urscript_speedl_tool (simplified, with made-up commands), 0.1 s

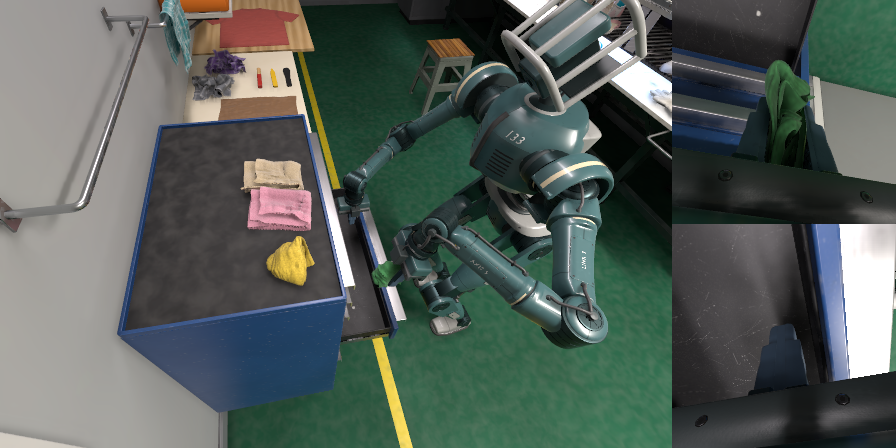R 100 1001 804, 1 100 3, 98 -2 19, 0. L 169 742 419, -33 94 -6, 19 0 -98, 23. Base. Camera 1639, 3 79 62, 100 -4 0

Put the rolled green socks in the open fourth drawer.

right: speedl(in_tool([0.000, 0.022, 0.001, 0.00, 0.00, 0.00]), a=5)
right: rq_move(254)
left: speedl(in_tool([0.000, 0.000, 0.000, 0.00, 0.00, 0.00]), a=5)
left: rq_move(205)
set_base([0.000, 0.000, 0.00])
